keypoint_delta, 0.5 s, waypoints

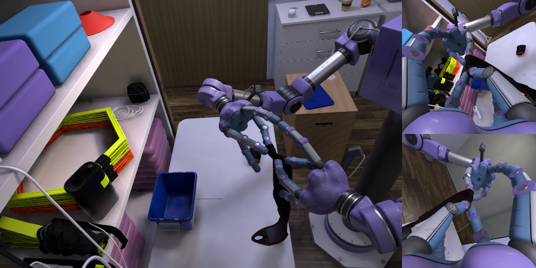R 98 592 530, 53 19 -82, -82 -10 -56, 0, tips 0 -10 182, 115 0 177, -2 8 183, -116 0 177. L 138 593 465, -53 20 82, 85 11 52, 0, tips 0 10 180, 115 0 177, 0 -10 180, -116 0 177. Camera 1140, -10 69 71, 99 15 0

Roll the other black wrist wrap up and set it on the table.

R500518504498461491508497503t500514492i500500500m501482491r500500500 L504520500491460500505495505t500490494i500500500m500513493r500500500
